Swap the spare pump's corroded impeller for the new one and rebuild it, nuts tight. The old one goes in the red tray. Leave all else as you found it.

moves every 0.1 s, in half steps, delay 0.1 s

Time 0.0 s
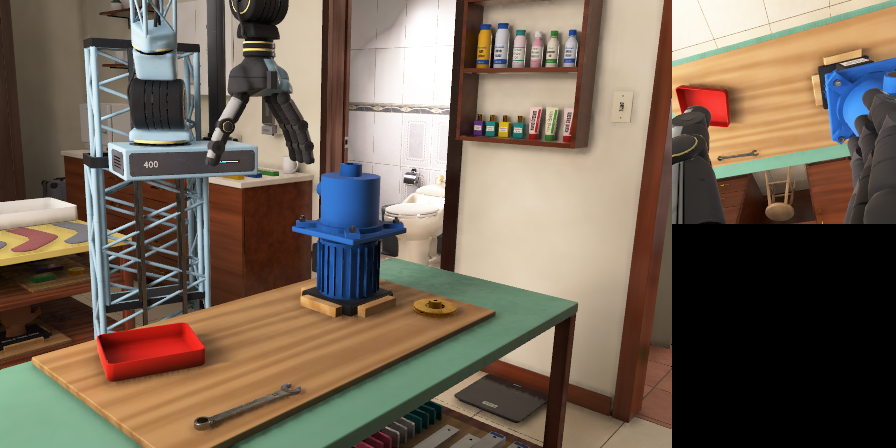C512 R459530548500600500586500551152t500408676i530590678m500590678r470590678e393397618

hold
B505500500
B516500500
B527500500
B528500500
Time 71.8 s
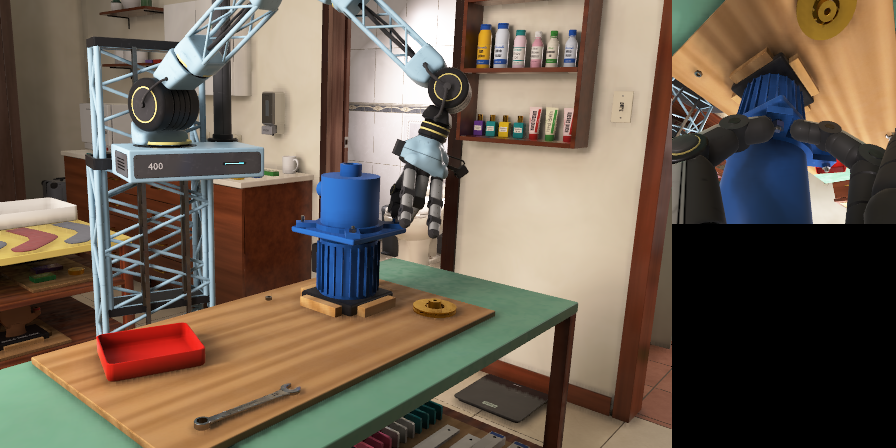C512 R528564563466594493519500402015t500478658i530623659m500517660r470623658e468432611

R469494481t500504499
R481488494t500505499e481484494
R491488504t500502500
hold
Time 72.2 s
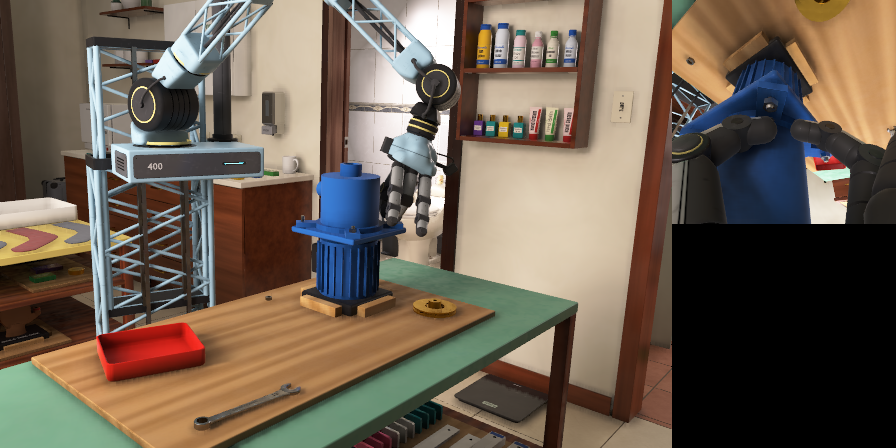C512 R523562561466594493519500402012t500481658i530623659m500517660r470623658e464429609

Rt500499500
hold
R498502504
R500508520
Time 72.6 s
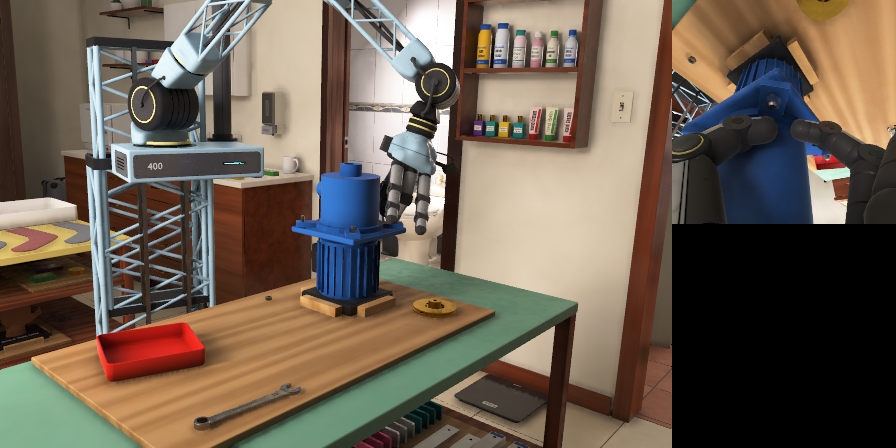C512 R523562561466594493519500402012t500481658i530623659m500517660r470623658e464428609

R503514538
R515510534
R527504520502500499500
R534502512
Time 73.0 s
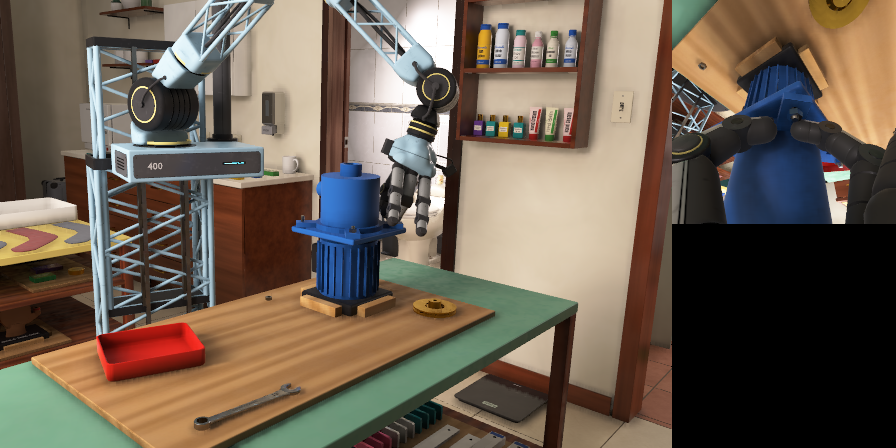C512 R524564567466594493519499402013t500481658i530623659m500518660r470623658e465428612

R538502514
R529502496
R514502472m500493497
R491500464
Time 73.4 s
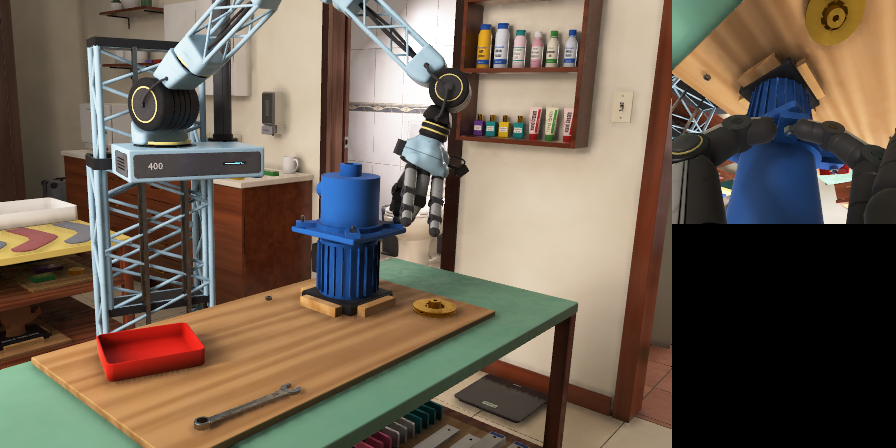C512 R531564566466594494519500402014t500481658i530623659m500519661r470623658e468431611

R475500479m500499499
R464500482
R462500483t500503500m500501501
R470502503t500504499
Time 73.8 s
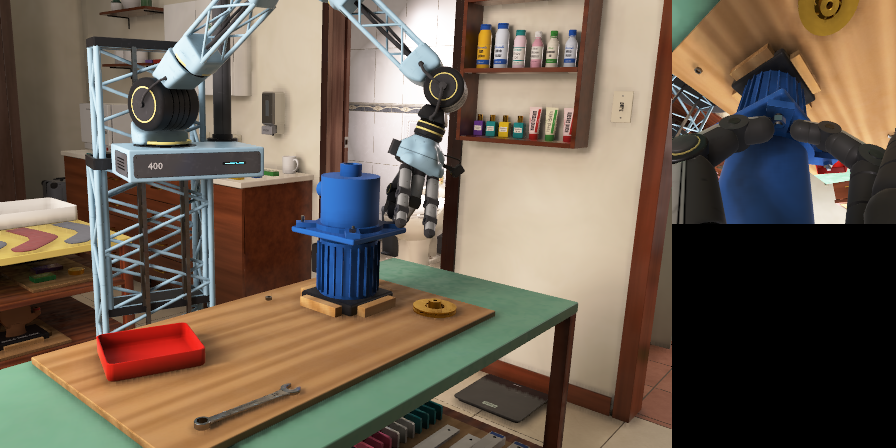C512 R526564563466594494519500402015t500478658i530623659m500516660r470623658e467431610

R484502529
R507498537
R527498522t500500499
R534500512t500499500
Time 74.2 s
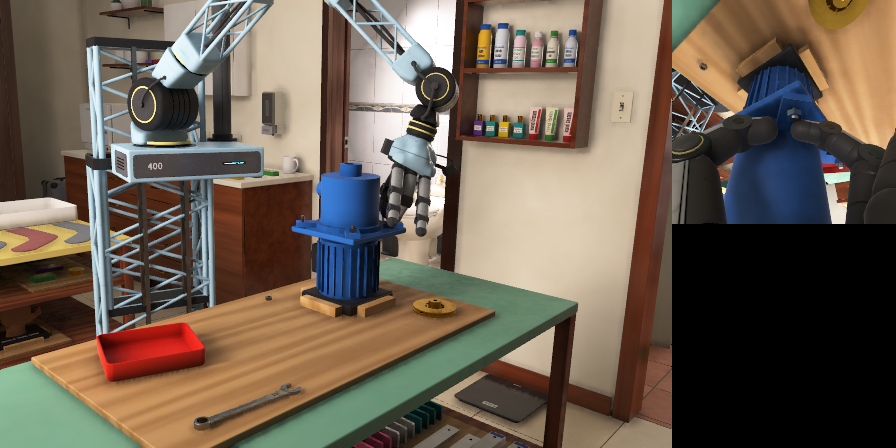C512 R524564567467594494519500402013t500482658i530623659m500518661r470623658e465428611

R537504513m500498499
R529504496m500495498
R515502474m500493497
R491500464
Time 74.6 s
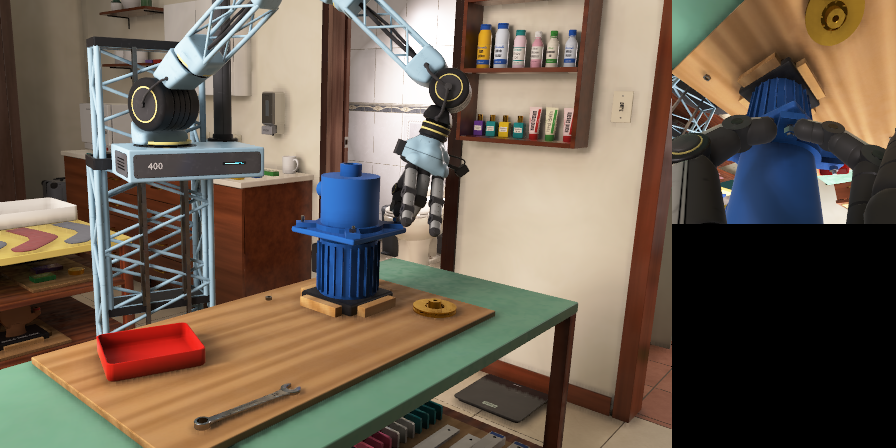C512 R531564566466594494519500402014t500481657i530623659m500518661r470623658e468431612

R472500476m500499500
R461498481
R462500483t500503500m500501501
R470502503
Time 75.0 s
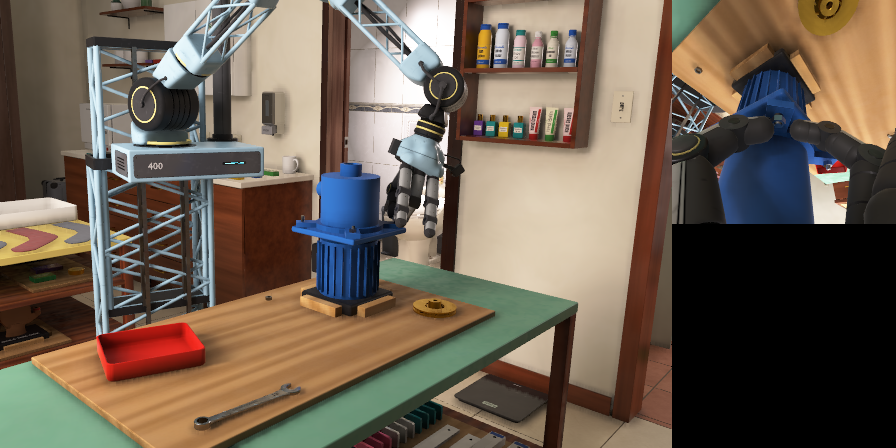C512 R526564563467594494519500402015t500478658i530623659m500516660r470623658e467431610

R484502529t500504499
R507498537
R527498522t500500499e512510503
R534500512t500499500
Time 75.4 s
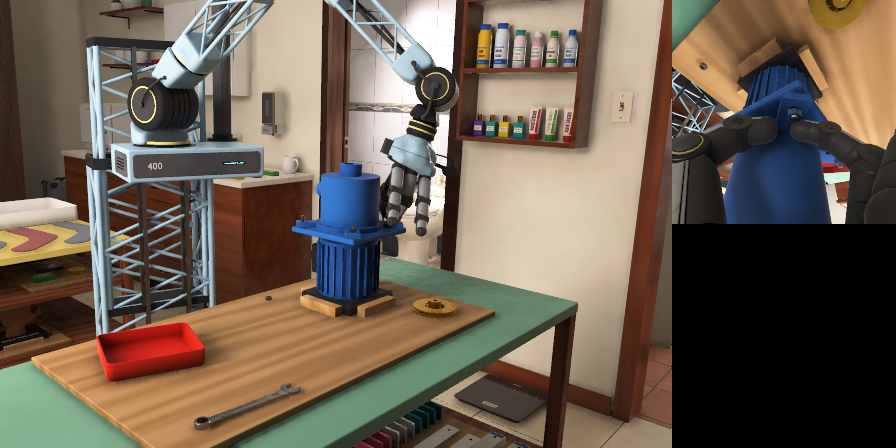C512 R524564567467594494519500402012t500481658i530623659m500517661r470623658e465428612

R537502513t500499500m500498499
R528504497
R515504474m500494497
R492500466
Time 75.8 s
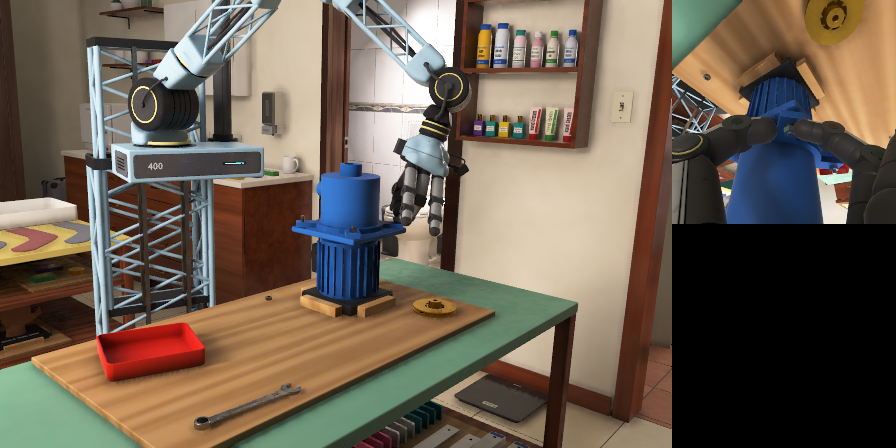C512 R531564566466594494519500402014t500481658i530623659m500519661r470623658e468431611

R473498477m500499499
R461498481
R462500483t500503500m500501501
R472504503
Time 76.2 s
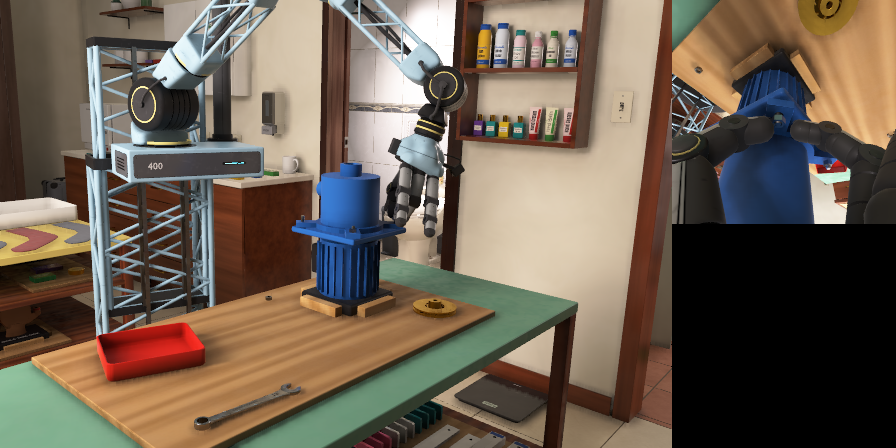C512 R526564563467594494519500402015t500478658i530623658m500516659r470623658e466431610

R484502529
R507498537
R524498522
R534500512
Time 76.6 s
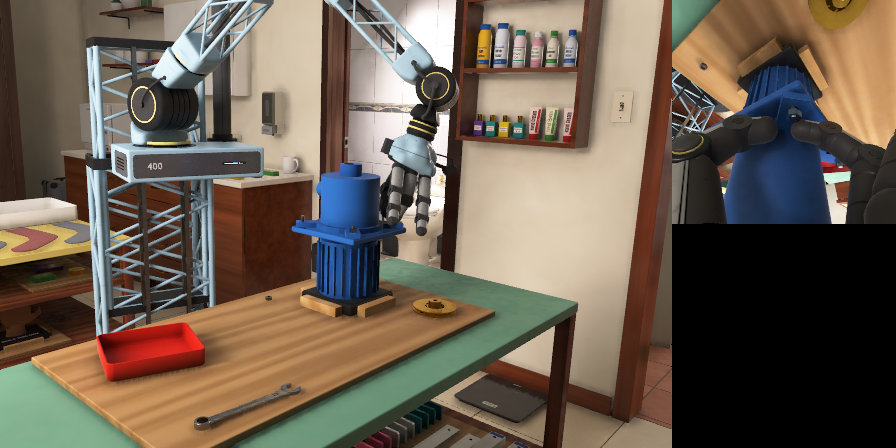C512 R524564567467594494519500402014t500481658i530623658m500519661r470623658e465428612

R535502514t500499500m500498499
R526502495m500495499
R513502470m500493498
R491502464
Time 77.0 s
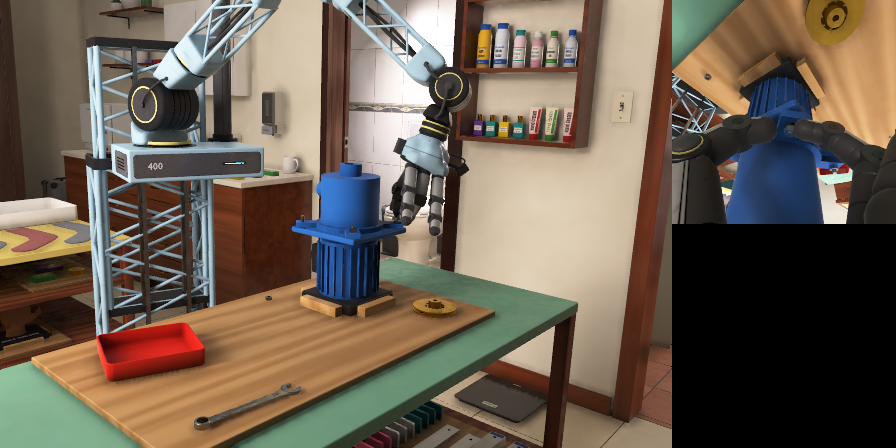C512 R531564566467594494519500402014t500481658i530623658m500518661r470623658e468431612

R473502477m500499499
R465498483t500502499
R464498482m500501500
R472492486t500504498
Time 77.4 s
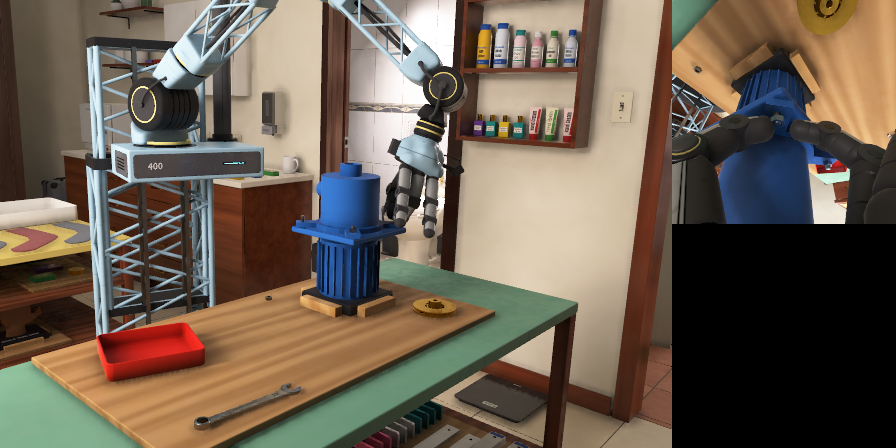C512 R526564562466594494519500402014t500478659i530623658m500516660r470623658e467431610

R483488498
R491488504
Rt500500501
hold
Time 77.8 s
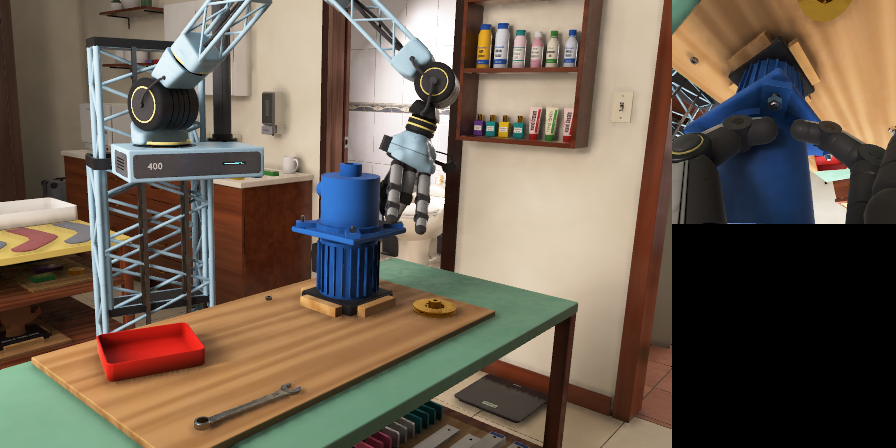C512 R522562561467594494519500402012t500482657i530623658m500517660r470623658e464428610

hold
R504498502500498497500t500498500m500502500
R509500506501494494500t500495500m500505500
R512500509503488490500m500505500
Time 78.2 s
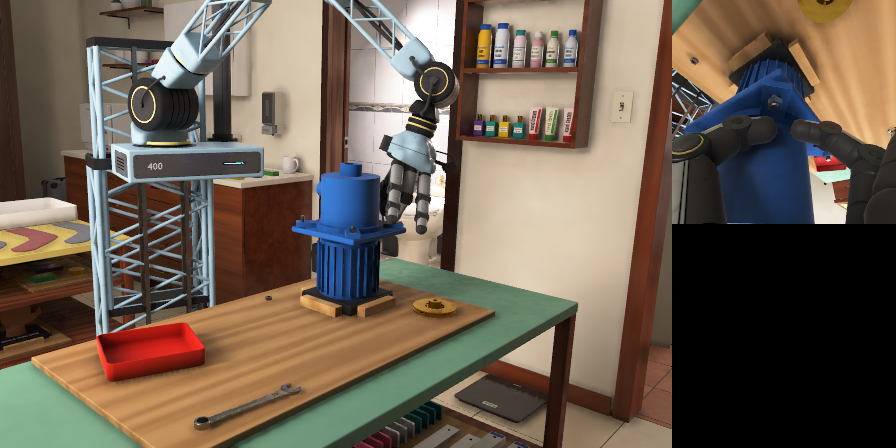C512 R523562562468594494520500402014t500480658i530623658m500518660r470623658e463427610

R516500511503486488500
R514502509504488485500e477484490
R514506509504490485500
R509508506503494488500
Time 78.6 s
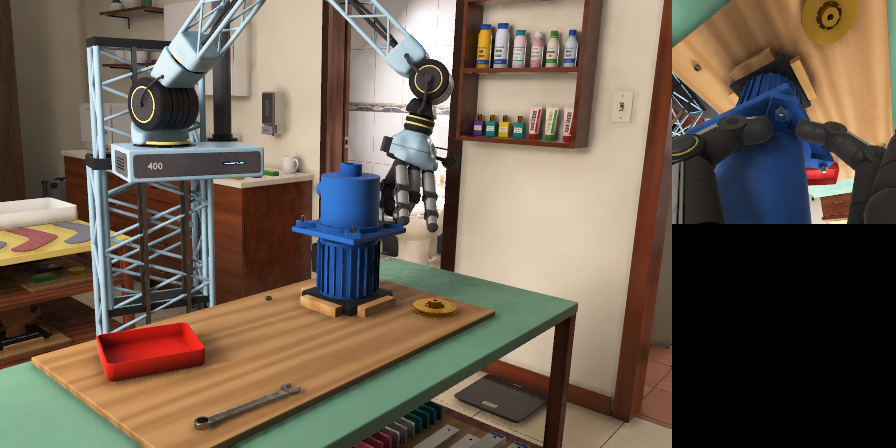C512 R526562564477597493529500404022t500476658i530623658m500522660r470623658e460425610

R508508504503498490500
R504506502502500493500
hold
hold
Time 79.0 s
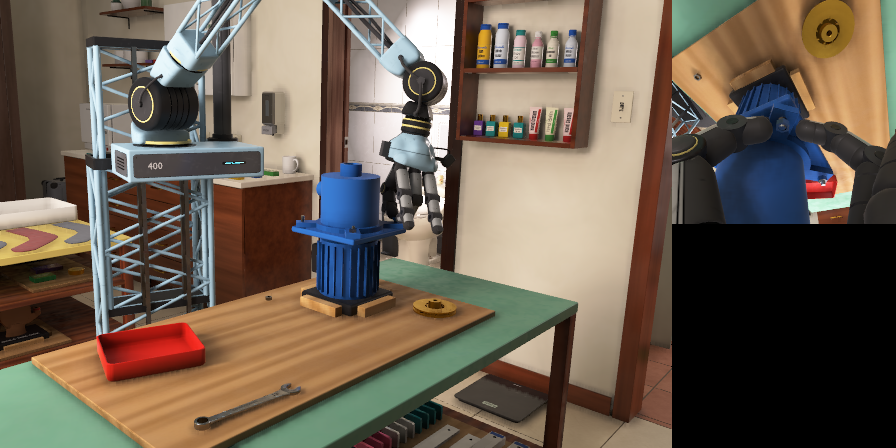C512 R528564564483598495530500405022t500476658i530623658m500522660r470623658e458424608

hold
Rt500505500i500502498m500497500
Rt500507500m500495500
hold
Ri500502498m500495500
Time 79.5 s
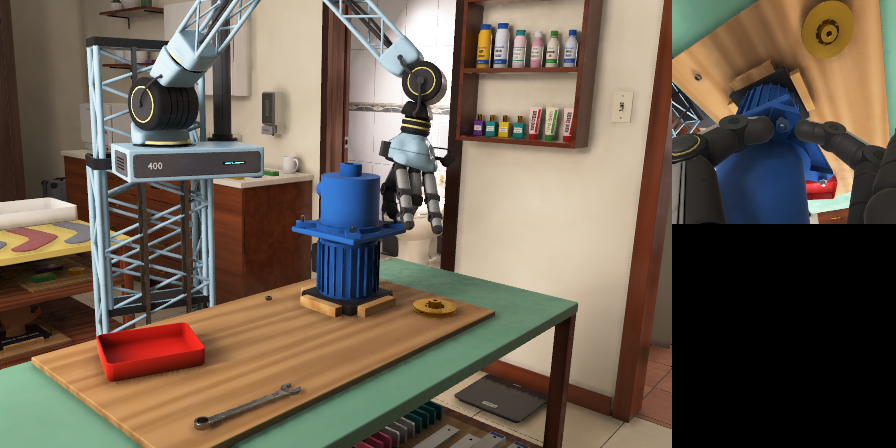C512 R528564565483598495530500405017t500479658i530623659m500520660r470623658e458424608

Rt500503500m500495500
Rt500498500m500495500
Rm500495500
Rt500500499m500499500
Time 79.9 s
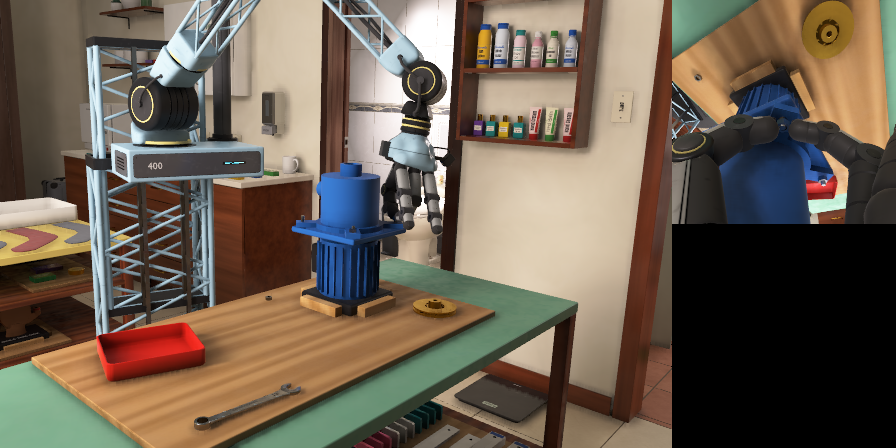C512 R528564565483598495530500405008t500482659i530622659m500514660r470623658e458424608

Rt500504498i500501499m500496498r500500499
Ri500499501r500498502
R500500500500494500500t500505498i500498502r500497502
R500500500500486500500i500498502m500496498r500498501
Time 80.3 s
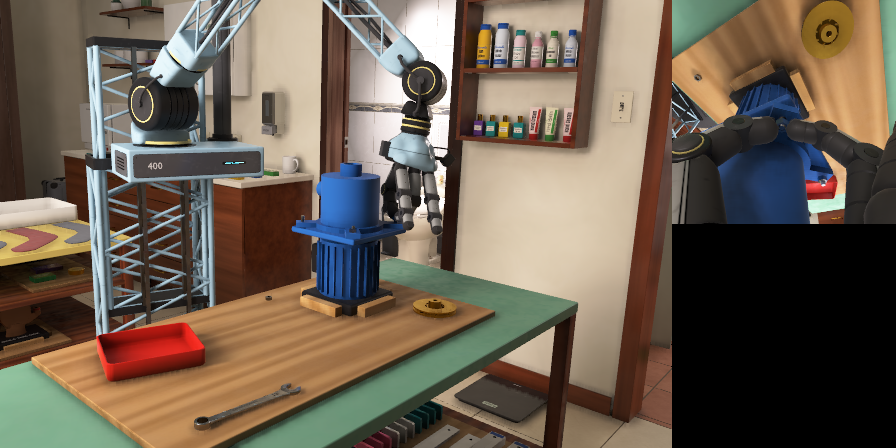C512 R528564565483598495530500405007t500482658i530621660m500513660r470621661e458424608

R500498500500480500500
R500498500500480500500t500503499i500498501r500501499
R498498501500482500500m500496498
R497498500500486500500t500504498i500499500m500495497r500504497
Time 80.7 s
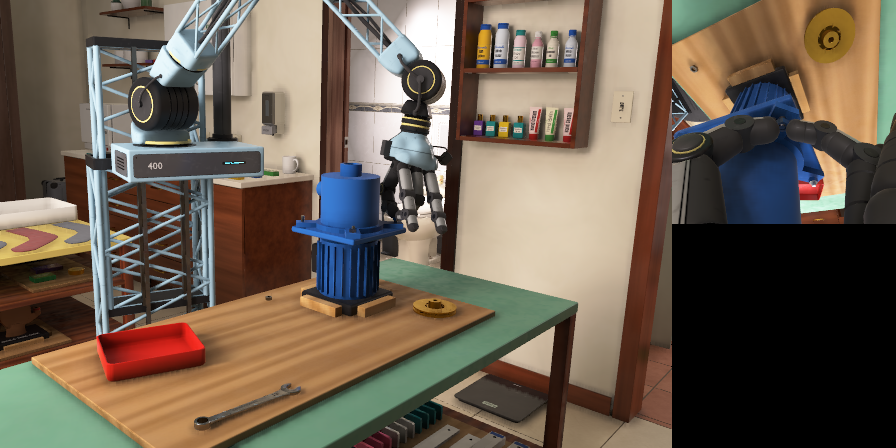C512 R528563565484598493542500409006t500483658i530618663m500512660r470614666e457423608

R499498498500492500500i500501499m500494497r500503498
R500496500
R500496500t500505497i500502498m500492496r500499500
R500494500
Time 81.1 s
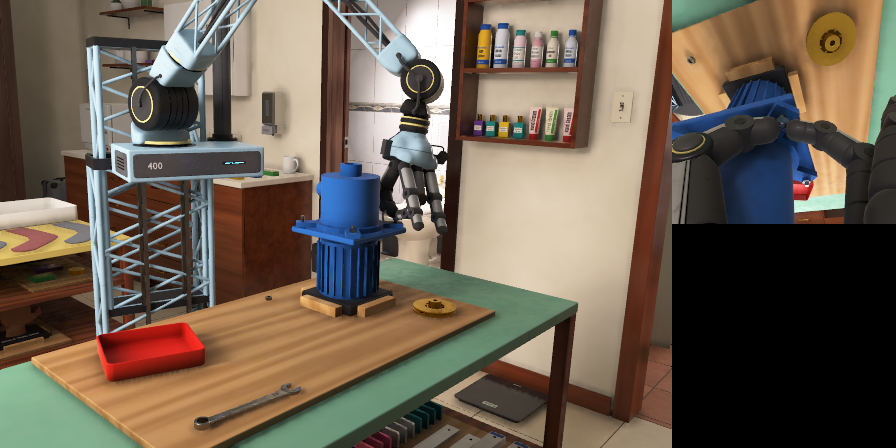C512 R528563565484598492548500412005t500483658i530612668m500512660r470616665e456423608

R500490500t500507497i500501499m500491495r500497502
R500486500m500490495r500493505
R500482500t500508496i500502498m500489494r500492505
R498480501
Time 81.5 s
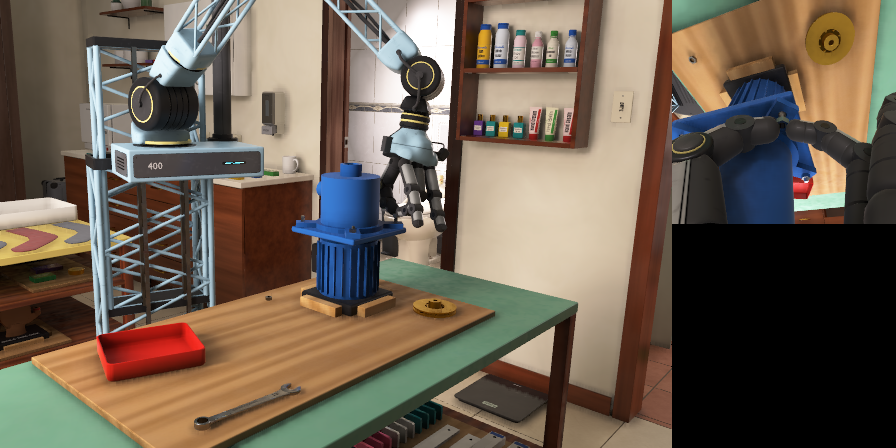C512 R528561564484598491548500412005t500483658i530608670m500512660r470612667e456422608

R500482500t500509495i500502499m500488493r500494503
R500488500i500503498r500493504
R500494500i500503498r500492504
hold
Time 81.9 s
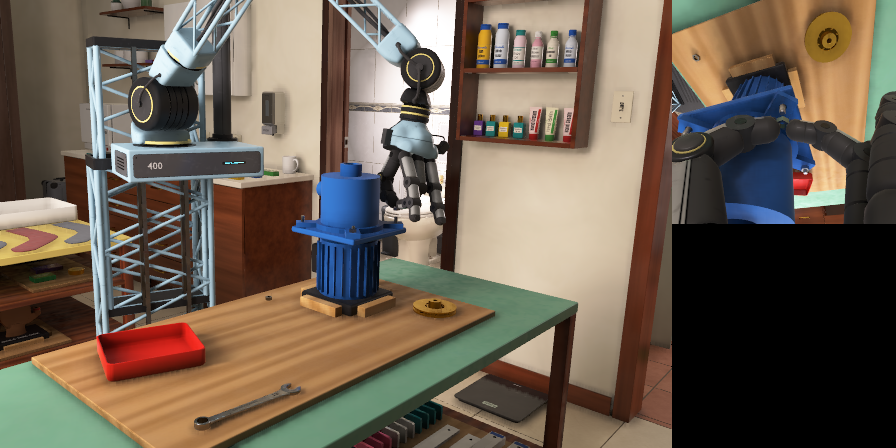C512 R528558565484598491548500412005t500484658i530606671m500512660r470603672e454420609

hold
Rr500496502
hold
R506500491500506500500t500507496i500502499m500490495
R515500476500518500500t500506497m500491496
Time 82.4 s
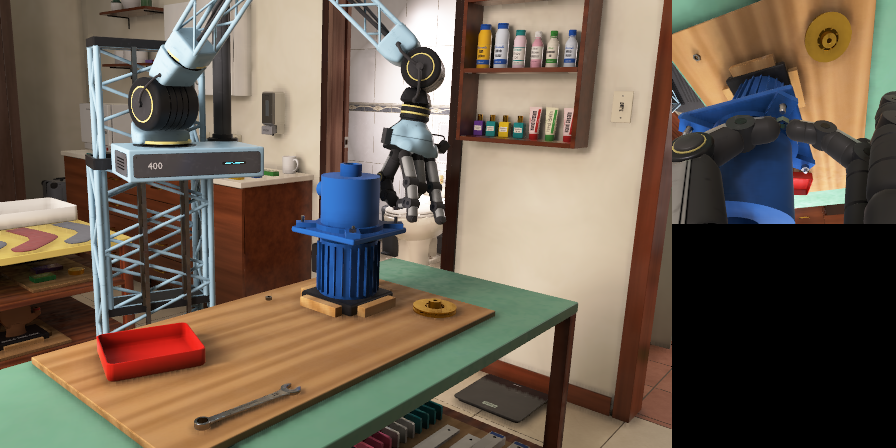C512 R528557565484598492548500412005t500484658i530606672m500512660r470596676e454420609

R523504453497534500500t500505497m500492497
R523510430496552498500m500493497
R510522420496562498500
R494538418493564498500t500504497m500494496
